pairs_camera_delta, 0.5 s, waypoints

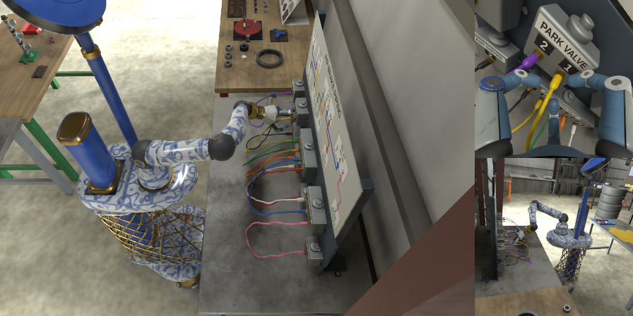R 244 -183 1484, 90 12 42, 21 73 -65, 45, tips 0 -30 132, 27 15 133, -27 15 133. Base. Camera 1305, -3 -59 -81

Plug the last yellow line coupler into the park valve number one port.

position x=-37 y=-9 z=-20 rotation rx=+0.1 ry=-0.4 rz=-0.2 grip=+2 thumb thumb_x=+0 thumb_y=-2 thumb_z=+0 index index_x=-1 index_y=+0 index_z=+0 middle middle_x=+0 middle_y=+0 middle_z=+0 | base forward=+0 left=+0 turn_left=+0.0
